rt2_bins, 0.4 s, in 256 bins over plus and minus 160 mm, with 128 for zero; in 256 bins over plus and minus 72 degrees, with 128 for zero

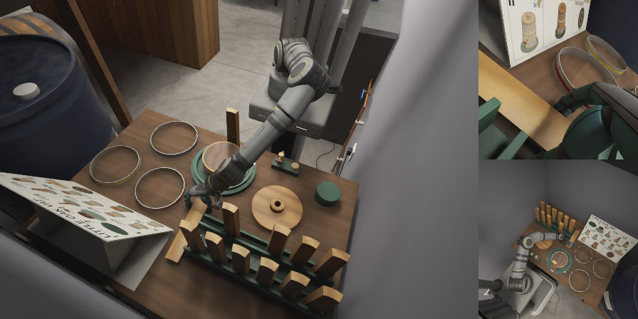R 572 -97 796, 18 6 -98, 8 -100 -5, 60, tips 13 3 105, 20 76 106, 5 76 105. Base. Camera 892 181 1557, -57 -25 -78, -42 91 2

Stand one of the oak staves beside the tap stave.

0 128 128 128 128 128 128 116 128 136 128 128 121 128 128 119 128 128 128 128
